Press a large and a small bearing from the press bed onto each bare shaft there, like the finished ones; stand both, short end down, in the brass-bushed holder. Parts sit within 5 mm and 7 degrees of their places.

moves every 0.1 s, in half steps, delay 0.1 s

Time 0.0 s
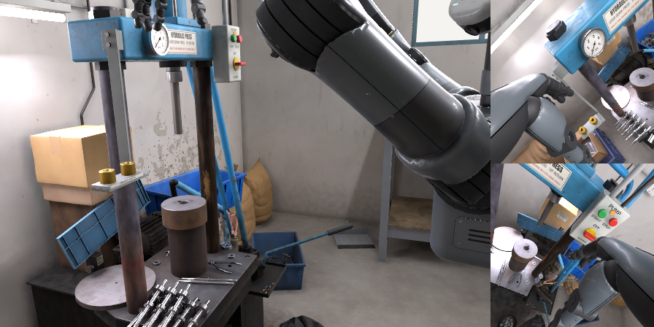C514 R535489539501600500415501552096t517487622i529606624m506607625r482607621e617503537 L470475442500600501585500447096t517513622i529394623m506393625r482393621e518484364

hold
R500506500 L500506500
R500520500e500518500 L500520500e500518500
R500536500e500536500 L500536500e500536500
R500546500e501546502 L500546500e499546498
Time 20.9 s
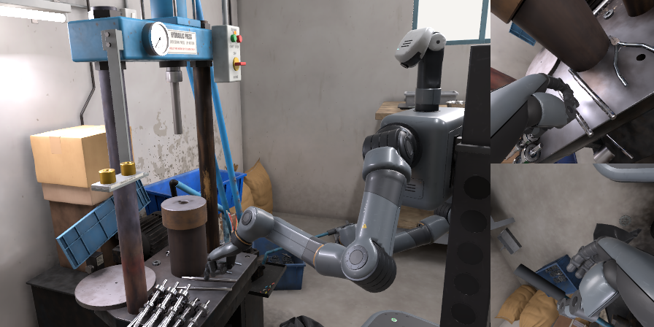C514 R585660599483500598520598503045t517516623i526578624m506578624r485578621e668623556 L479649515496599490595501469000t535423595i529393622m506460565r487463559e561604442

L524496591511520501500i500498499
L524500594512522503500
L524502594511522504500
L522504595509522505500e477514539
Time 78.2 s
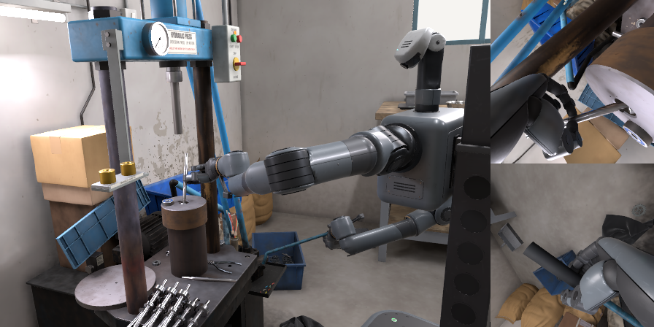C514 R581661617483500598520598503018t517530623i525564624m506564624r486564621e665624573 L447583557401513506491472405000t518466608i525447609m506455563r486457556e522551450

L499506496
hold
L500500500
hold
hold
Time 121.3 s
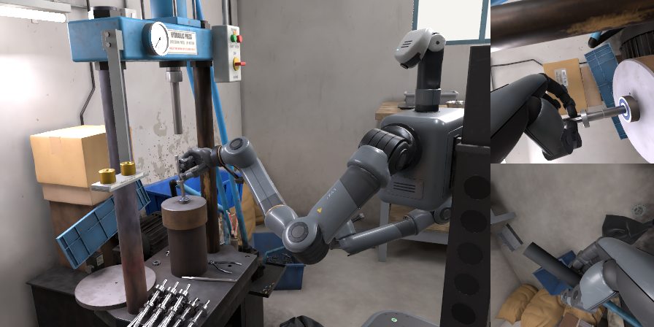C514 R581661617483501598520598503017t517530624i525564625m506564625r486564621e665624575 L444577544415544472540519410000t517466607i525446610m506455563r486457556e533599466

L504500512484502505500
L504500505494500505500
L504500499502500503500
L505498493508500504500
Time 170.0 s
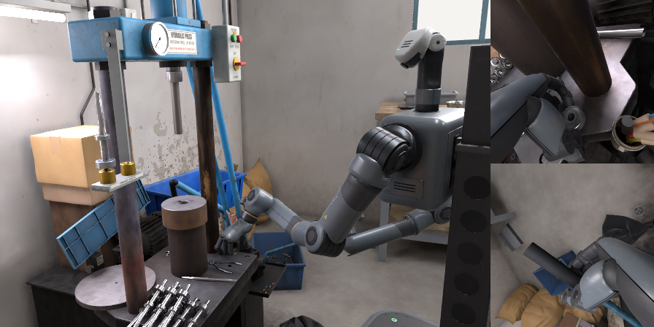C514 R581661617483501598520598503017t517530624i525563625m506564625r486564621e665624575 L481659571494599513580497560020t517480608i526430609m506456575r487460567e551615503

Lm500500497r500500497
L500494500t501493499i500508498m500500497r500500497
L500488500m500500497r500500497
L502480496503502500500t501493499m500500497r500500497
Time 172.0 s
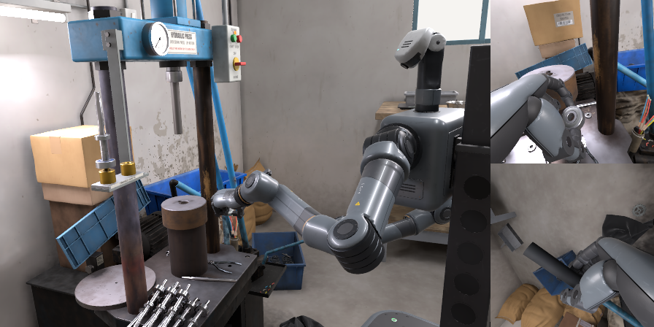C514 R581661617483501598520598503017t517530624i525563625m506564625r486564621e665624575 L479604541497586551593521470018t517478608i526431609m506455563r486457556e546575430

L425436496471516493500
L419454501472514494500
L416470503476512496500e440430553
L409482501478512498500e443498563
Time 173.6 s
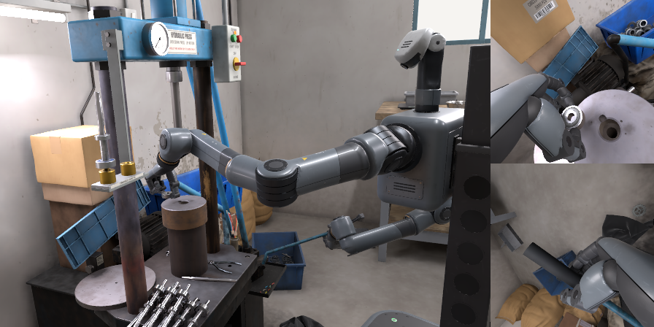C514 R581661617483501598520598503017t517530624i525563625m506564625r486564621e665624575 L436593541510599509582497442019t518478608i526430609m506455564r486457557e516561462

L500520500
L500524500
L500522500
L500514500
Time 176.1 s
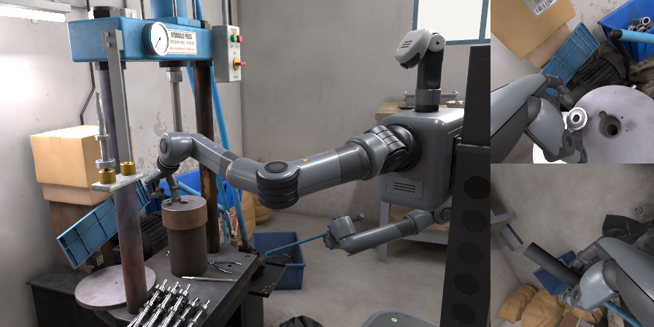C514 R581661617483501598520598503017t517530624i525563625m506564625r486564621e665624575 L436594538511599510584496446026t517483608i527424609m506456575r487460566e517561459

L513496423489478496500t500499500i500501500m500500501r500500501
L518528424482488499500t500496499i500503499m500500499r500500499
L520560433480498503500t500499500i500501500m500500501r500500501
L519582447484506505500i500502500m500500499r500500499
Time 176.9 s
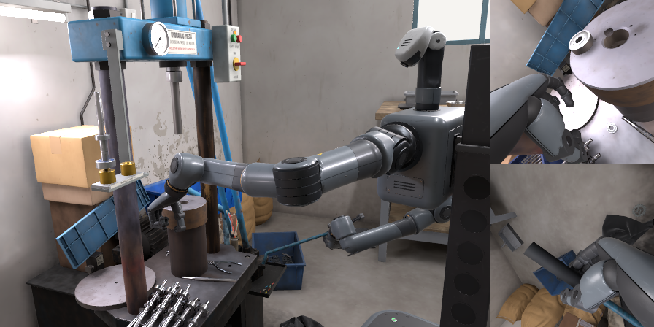C514 R581661617483501598520598503017t517530624i525563625m506564625r486564621e665624575 L441617513507599491588490454022t517481607i526427609m506456575r487460567e526558444

L511598488499514508500
L507598509500522513500
L499592524501526514500
L491582533503524516500
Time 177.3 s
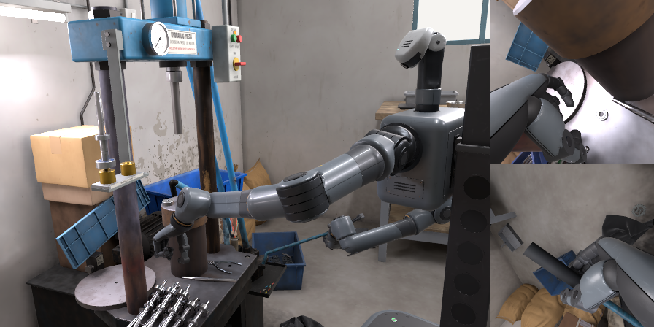C514 R581661617483501598520598503017t517530624i525563625m506564625r486564621e665624575 L442635512500599489583494445022t517481607i526427609m506456575r487460567e528566444

L488564530503518513500
L492542519502510509500
L495522507
L498510501
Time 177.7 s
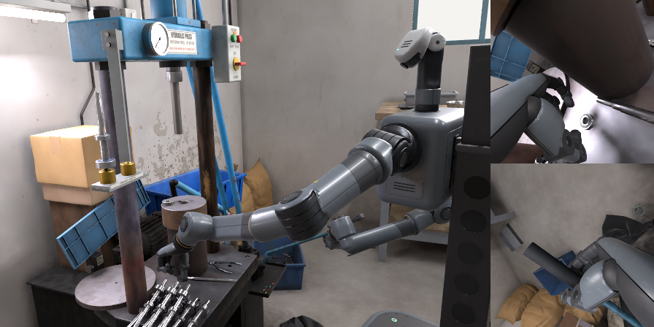C514 R581661617483501598520598503017t517530624i525563625m506564625r486564621e665624575 L440650517489599491575502434022t517481607i526427609m506456575r487460567e528577449

hold
hold
hold
L501502502
L500510503
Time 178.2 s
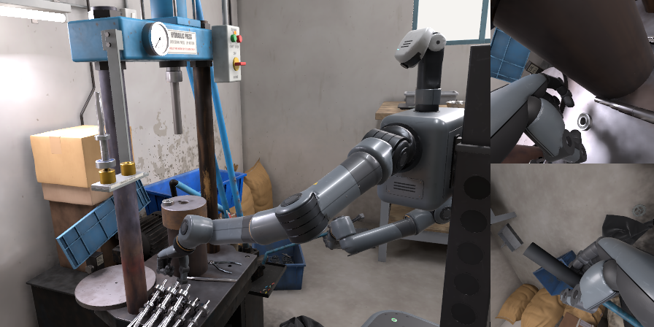C514 R581661617483501598520598503017t517530624i525563625m506564625r486564621e665624575 L440651518489599491575503434022t517481607i526427609m506456575r487460567e528578449

L500520503
L500526503
L500524503
L501516502
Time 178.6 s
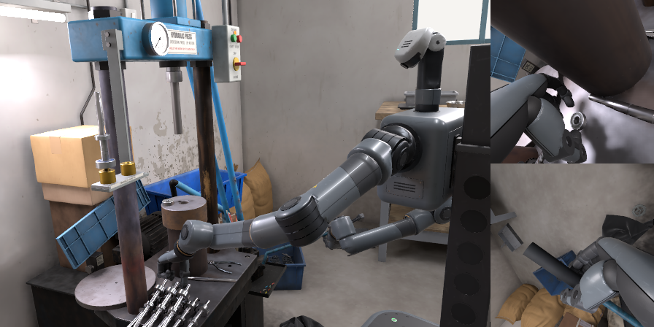C514 R581661617483501598520598503017t517530624i525563625m506564625r486564621e665624575 L440656518489599491575502434022t517481607i526427609m506456575r487460567e528581451

L500508500
L500506500
L500504500
hold
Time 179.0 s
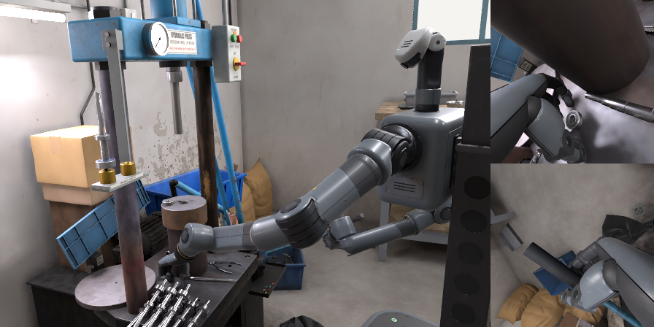C514 R581661617483501598520598503017t517530624i525563625m506564625r486564621e665624575 L440658518489599491575503434022t517481607i526427609m506456575r487460567e528582452

L502504499
hold
Lt500495500i500505500
hold
Li500505500
Li500505500
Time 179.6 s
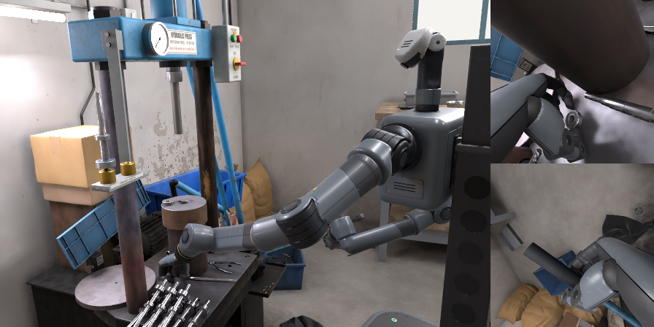C514 R581661617483501598520598503017t517530624i525563625m506564625r486564621e665624575 L440658518489599492575503434016t517476607i526432609m506456575r487460567e528582452

L500502500t500499500i500505500
Lt500498500i500504500
Lt500501500i500500501
Lt500499499i500501499m500500498r500500499
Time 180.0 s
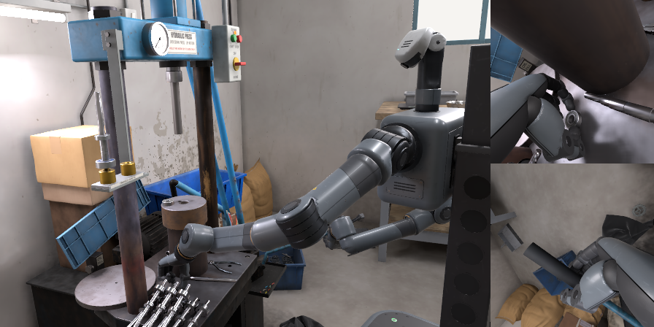C514 R581661617483501598520598503017t517530624i525563625m506564625r486564621e665624575 L440658518489599491575503434013t517476607i526435609m506456575r487460567e528582452

Lt501496499i500503499m500500497r500500497
Li500504498
Lt501495499i500505499m500500497r500500497
Lt500496499m500500497r500500497
Lt500498499i500504499m500500497r500500497
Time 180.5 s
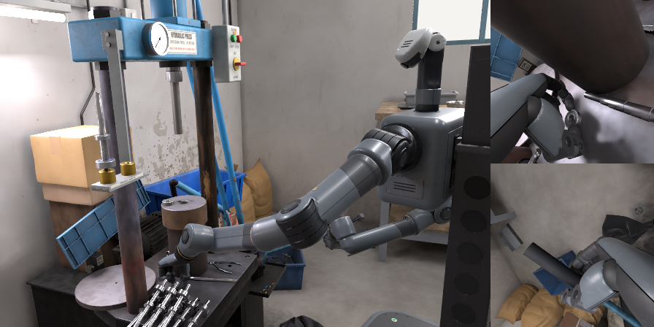C514 R581661617483501598520598503017t517530624i525563625m506564625r486564621e665624575 L440658518489599491575503434012t518474607i526435608m506456572r487460564e528582452

Lt500497499m500500497r500500497
Li500505498m500500497r500500497
L500498500t501496499m500500497
L500496500m500500497r500499497
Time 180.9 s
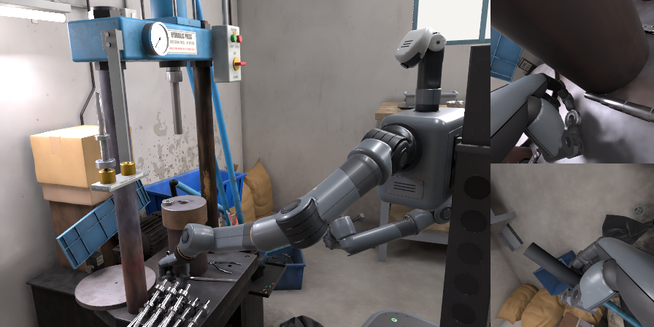C514 R581661617483501598520598503017t517530624i525563625m506564625r486564621e665624575 L440658518489599491575502434011t517474607i526435609m506456567r487460560e528582452

L499484498t501498499i500504499m500500497
L499468496500496497500t501500499i500503499m500499499r500499499
L501448489499488493500t500500499m500500501r500499501
L504428479497478490500m500500502r500500502
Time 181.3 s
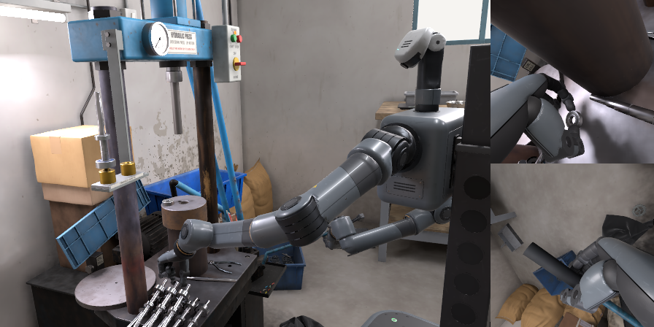C514 R581661617483501598520598503017t517530624i525563625m506564625r486564621e665624575 L440651517492599491578501437012t518474607i526436609m506456565r487458558e528578450

L506410475497472490500m500500502r500500502
L506400475497472493500t500498499
L505394481495480497500i500503499
L505392491494490502500t501497499i500504499m500500499r500500499
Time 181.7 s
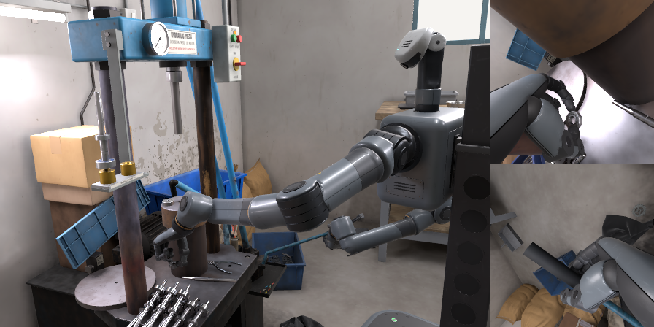C514 R581661617483501598520598503017t517530624i525563625m506564625r486564621e665624575 L441634512499599488587495452012t517474607i526436609m506456567r487458560e528570445

L507390502495498504500i500505498m500500498r500499498
L509390511497502502500t501497499m500500497
L509392521498506501500t501496498r500499498e496440498
L512398531498512501500m500499498
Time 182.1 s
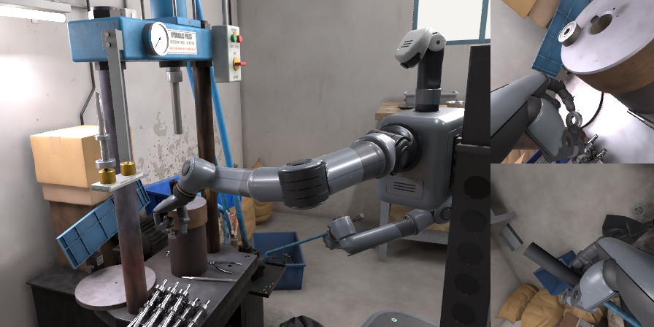C514 R581661617483501598520598503017t517530624i525563625m506564625r486564621e665624575 L443607514496599486588497452011t517474608i526436609m506456565r486457558e528553442

L515412547500520500500
L518430567501528502500
L520456579505532503500
L517480582507530505500
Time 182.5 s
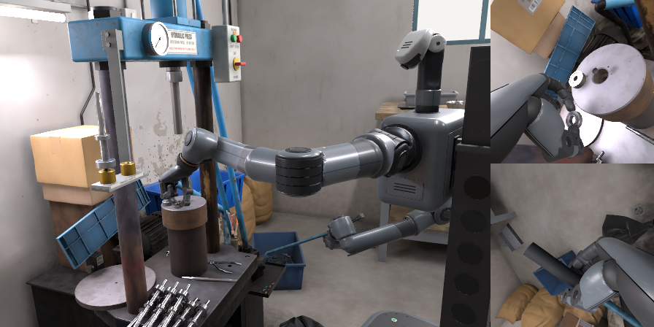C514 R581661617483501598520598503017t517530624i525563625m506564625r486564621e665625575 L447593525492599487579498439012t517474608i526436609m506455563r486457557e526551444

L514498568507526505500
L509506544505516503500
L506508521503508500500
hold
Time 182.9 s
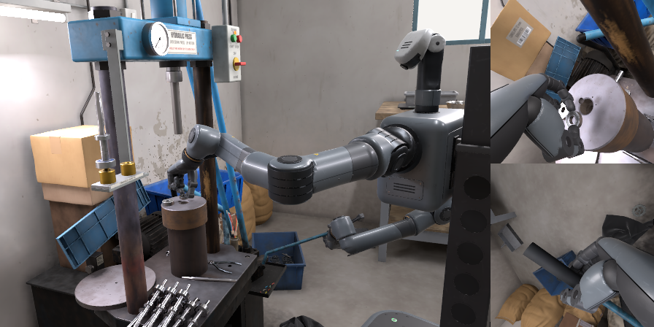C514 R581661617483501598520598503017t517530624i525563625m506564625r486564621e665625575 L449592538488599492568502427012t517474608i526436609m506455563r486457557e522557450

hold
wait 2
L500508500
L501516502
L503522500
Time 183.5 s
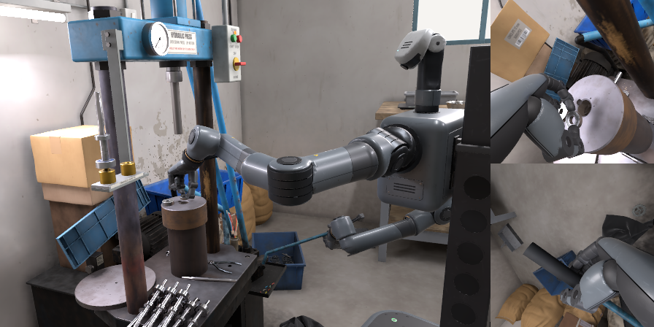C514 R581661617483501598520598503017t517530624i525563625m506564625r486564621e665625576 L449593538488599492568503426012t517474608i526436609m506455563r486457557e522557450

L503522500
L503518500
L502510499t500497499i500504498
L500504500t500499500i500502500
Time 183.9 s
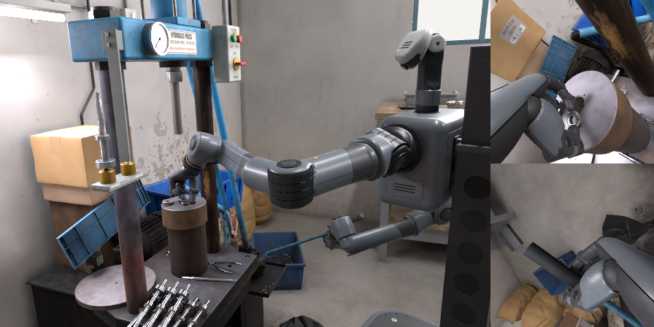C514 R581661617483501598520598503017t517530624i525563625m506564625r486564621e665625576 L449598538488599492568502426012t517474608i526436609m506455563r486457557e522559449

Lt500501500i500499500
L500502500t500502500
Lt500503500i500497500
Lt500503500i500497500
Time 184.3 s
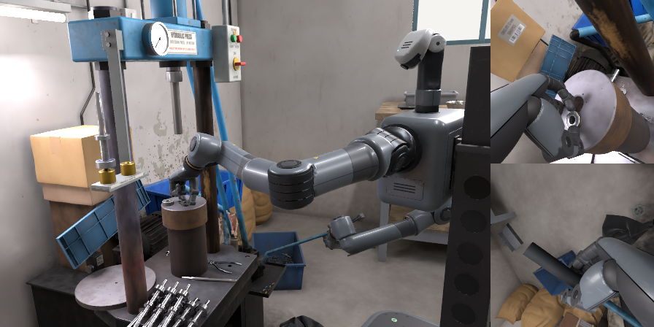C514 R581661617483501598520598503017t517530624i525563625m506564625r486564621e665625576 L449598538488599492568502426014t517475608i526434609m506455563r486457557e522559450

Lt500504500i500494500m500501502r500501501
Lm500501505r500501505
Li500497500m500500506
Lm500500506r500501505
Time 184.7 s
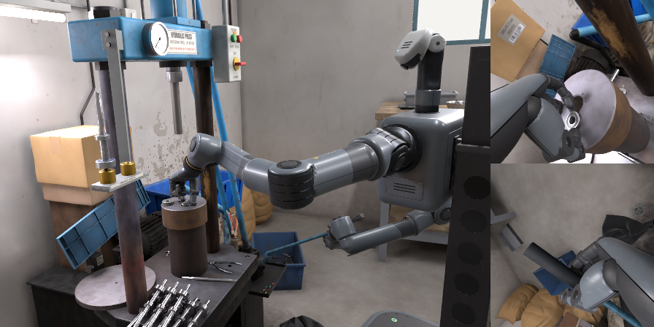C514 R581661617483501598520598503017t517530624i525563625m506564625r486564621e665625576 L449598538488599492568502426019t517479608i526429609m506456565r487458558e522559449

Lm500500506r500501505
Lm500501505
Lr500501503
hold
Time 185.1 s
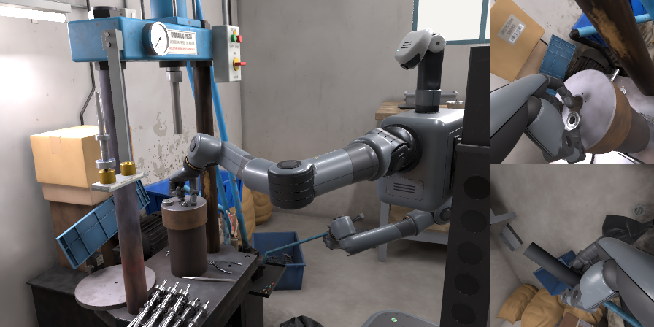C514 R581661617483501598520598503017t517530624i525563625m506564625r486564621e665625576 L449598538488599492568502426020t517479608i526429609m506456573r487459565e522559449

Lm500500501
L500498500
L500492500
L502484499
L511474491503502498500
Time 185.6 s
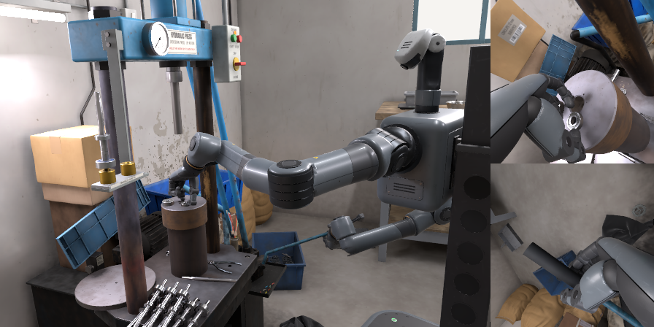C514 R581661617483501598520598503017t517530624i525563625m506564625r486564621e665625576 L449596538488599492568502426020t517479608i526429609m506456575r487460566e522558449

L521466481503506495500t500502500i500497500
L535468464501510492500t500505500i500494500
L547474453500514487500
L547488447496520485500
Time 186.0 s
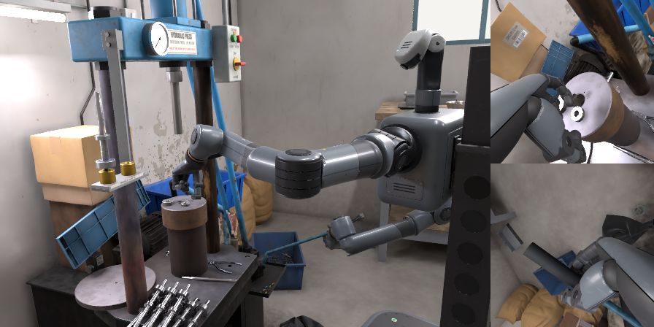C514 R581661617483501598520598503017t517530624i525563625m506564625r486564621e665625576 L457590531494600495562500422026t517483608i527424609m506456575r487460566e528548442

L544504447492522486500
L541530449491526489500
L540554450497530493500
L532576457500528497500
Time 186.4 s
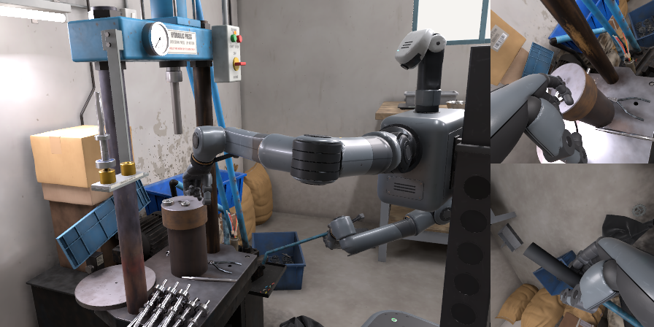C514 R581661617483501598520598503017t517530624i525563625m506564625r486564621e665625576 L466596521499600491545492411028t517484608i527423609m506456575r487460566e535547435

L522590470504524502500
L512600490507520505500
L502604503507516509500
L494604512507512512500
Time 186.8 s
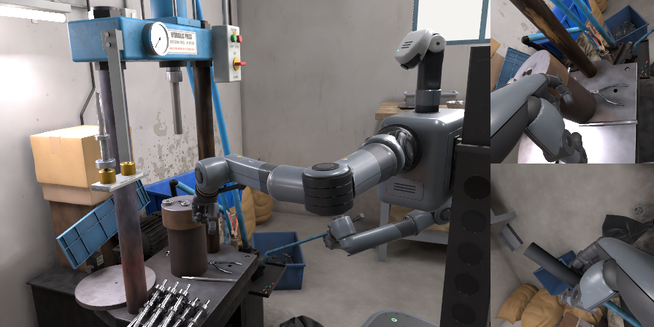C514 R581661617483501598520598503017t517530624i525563625m506564625r486564621e665625576 L469614517496600495532496405028t517484608i527423609m506456575r487460566e538556432

L487602516507510512500
L481602518507510512500
L478600520507508515500
L481592518506506513500
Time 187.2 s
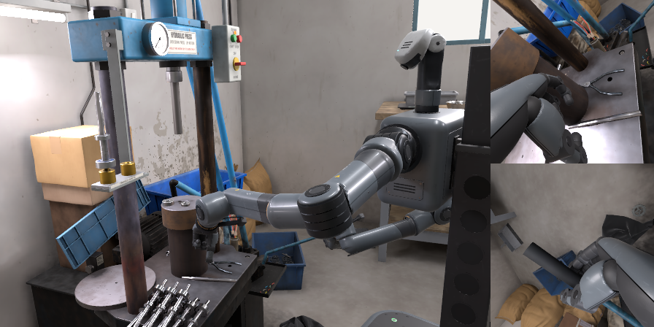C514 R581661617483501598520598503017t517530624i525563625m506564625r486564621e665625575 L465639521485599501524505403028t517484608i527423609m506456575r487460566e537572436

L483578514503504510500
L489554509503502507500
L494532505
L497514500
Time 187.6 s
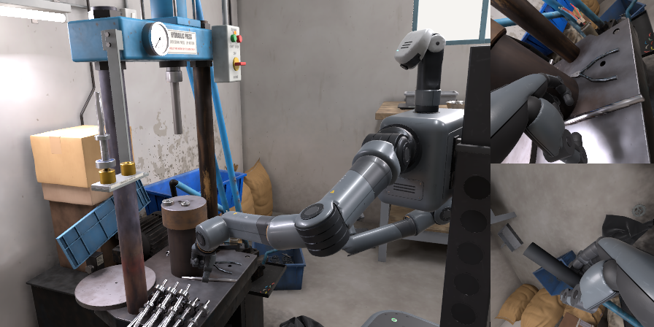C514 R581661617483501598520598503017t517530624i525563625m506564625r486564621e665625575 L462652523480598503522508403028t517484608i527423609m506456575r487460566e537581440

hold
hold
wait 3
L500498500
hold
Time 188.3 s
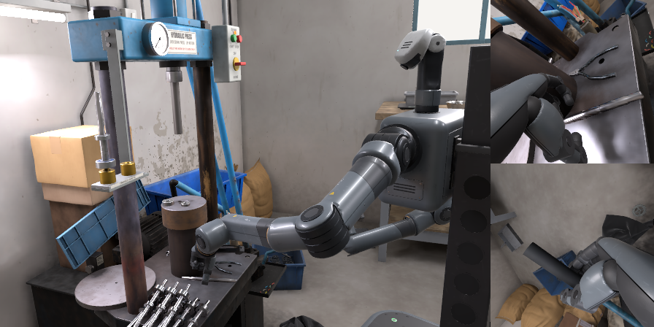C514 R581661617483501598520598503017t517530624i525563625m506564625r486564621e665625576 L462652523480598504522508403028t517484608i527423609m506456575r487460566e537581440

hold
hold
L500504500
L500510500
L498514501498502501500
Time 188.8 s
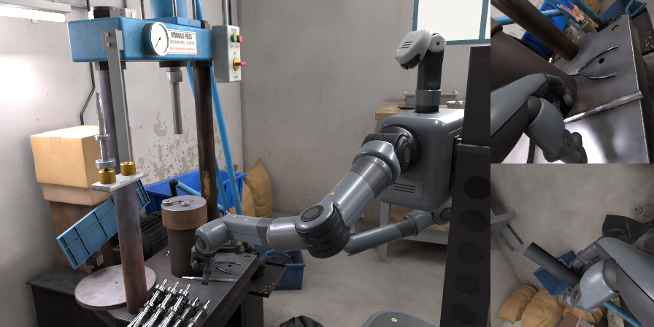C514 R581661617483501598520598503017t517530624i525563625m506564625r486564621e665625576 L462653523480598503522508403028t517484608i527423609m506456575r487460566e537582440

L498516501
L499514498
L499512498
L500508500
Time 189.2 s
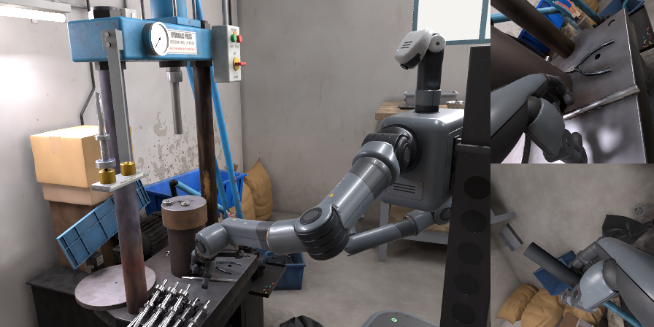C514 R581661617483501598520598503017t517530624i525563625m506564625r486564621e665625576 L461656523479598503521507403028t517484608i527423609m506456575r487460566e537583442

hold
L500502500
L500504500
Lt500495500i499505500
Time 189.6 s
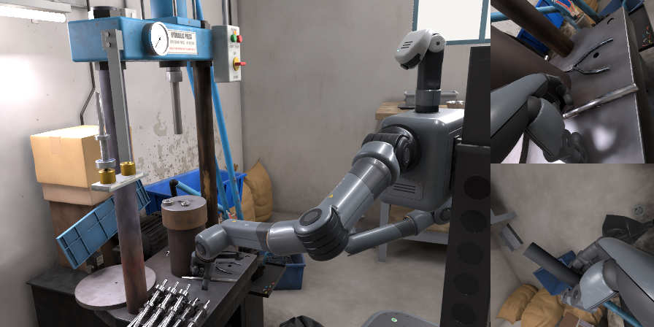C514 R581661617483501598520598503017t517530624i525563625m506564625r486564621e665625576 L461657523479598503521507402028t517484608i527423609m506456575r487460566e537584442

hold
Li499505500
Lt500497500i499505500
Li499505500
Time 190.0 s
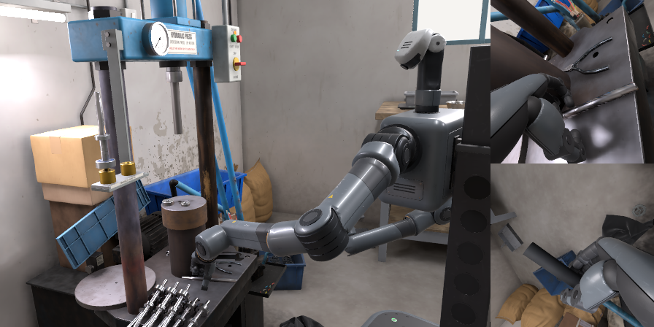C514 R581661617483501598520598503017t517530624i525563625m506564625r486564621e665625576 L461657523479598503521507402021t517480608i526428609m506456575r487460566e537584442

Lt500498500i499505500
Lt500498500i500500499
Lt500497500
Lt500497500
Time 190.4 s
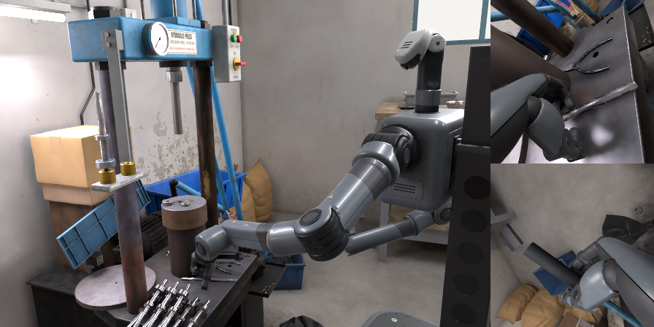C514 R581661617483501598520598503017t517530624i525563625m506564625r486564621e665625576 L461657523479598503521507402016t517476608i526431609m506456575r487460566e537584442

Lt500496500
hold
Lt500497500
Lt500498500
Lt500498500
hold
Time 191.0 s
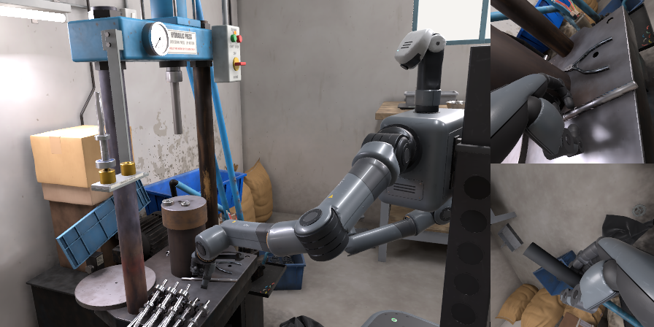C514 R581661617483501598520598503017t517530624i525563625m506564625r486564621e665625576 L461657523479598503521507402010t517471608i526430608m506456575r487460566e537584442

Lt500498500
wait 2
Lt500499500
hold
Lt500502499i500501500
Lt501500498i500503499m500500498r500500499
Lt500499500i500504501m500499500r500500501
Li500504501m500500501
Li500504501m500500501r500500501
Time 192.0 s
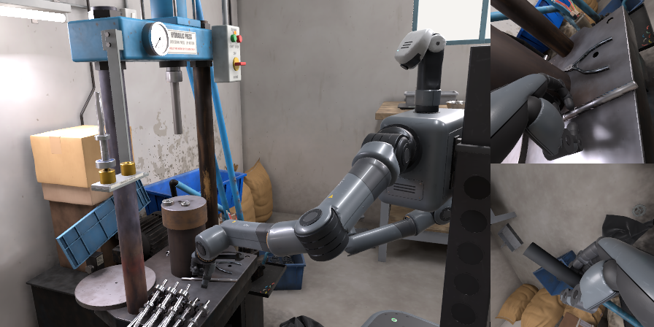C514 R581661617483501598520598503017t517530624i525563625m506564625r486564621e665625576 L461657523479598503521507402008t517469607i526434609m506456575r487460567e537584442

Lt500499500i500499500
Lt500499500
Lt500499500i500497500
Lt500501499i500504499m500500499r500500499
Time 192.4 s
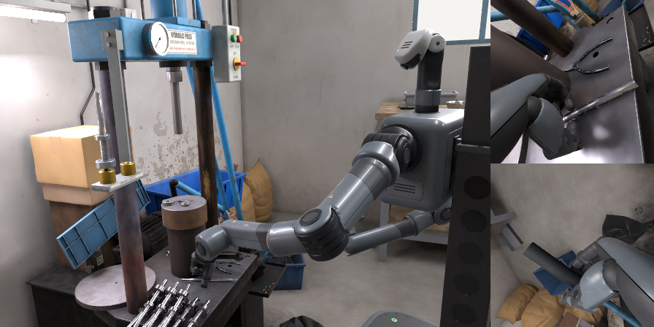C514 R581661617483501598520598503017t517530624i525563625m506564625r486564621e665625576 L461657523479598503521507402007t517468608i526433609m506456575r487460567e537584442

Lt500501500i500503500m500500499
Lt500498500i500505500m500500501
Li500500501m500500501
Li500499500r500500501
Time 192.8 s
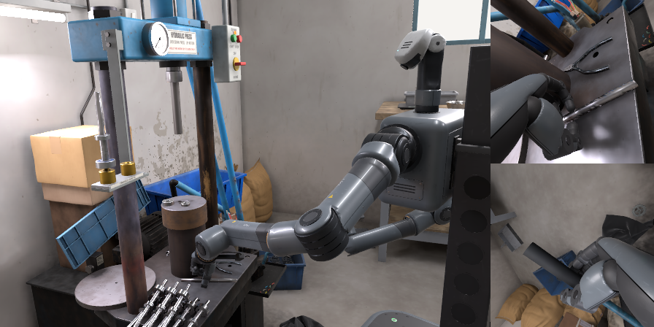C514 R581661617483501598520598503017t517530624i525563625m506564625r486564621e665625576 L461657523479598503521507402004t517467608i525437609m506456575r487460566e537584442

Lt500498500
Lt500498500
Lt500498500
Lt500497500
hold
Lt500498500
Lt500498500
hold
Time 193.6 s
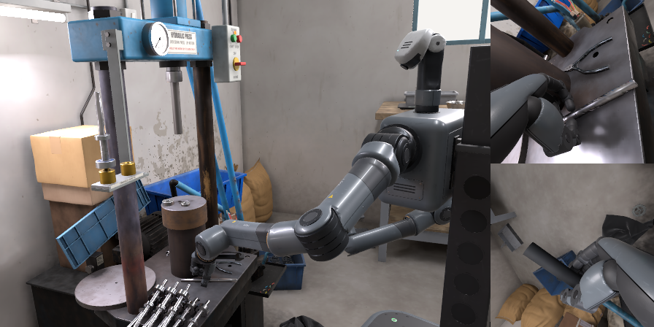C514 R581661617483501598520598503017t517530624i525563625m506564625r486564621e665625576 L461657523479598503521507402000t518463608i526435609m506456575r487460567e537584442

Lt500498500
Lt500497500
hold
Lt500502500i500501500
